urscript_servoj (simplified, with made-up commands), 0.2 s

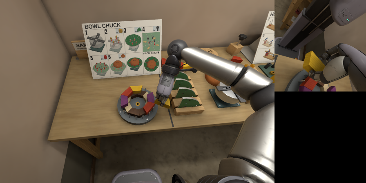R joints 93 54 87 98 -49 -99 -102, 391 -144 999, -5 3 -100, -86 51 6, 16, tips 13 19 104, 13 58 105, 6 38 53, -8 36 47. Torso joints 791. Base. Head -6 54. Camera 123 -10 1454, 58 -6 -81, -10 -100 0
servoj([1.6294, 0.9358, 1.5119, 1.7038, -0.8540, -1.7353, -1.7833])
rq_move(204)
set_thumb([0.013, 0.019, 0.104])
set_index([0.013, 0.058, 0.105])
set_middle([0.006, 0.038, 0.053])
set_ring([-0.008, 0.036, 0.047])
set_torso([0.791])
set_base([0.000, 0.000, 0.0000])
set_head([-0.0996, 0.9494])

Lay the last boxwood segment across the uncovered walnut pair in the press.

servoj([1.5874, 0.6452, 1.4727, 1.6109, -0.9141, -1.7719, -1.9494])
rq_move(252)
set_thumb([0.015, 0.036, 0.099])
set_index([0.015, 0.042, 0.100])
set_middle([0.006, 0.037, 0.054])
set_ring([-0.008, 0.035, 0.047])
set_head([-0.0983, 0.9488])
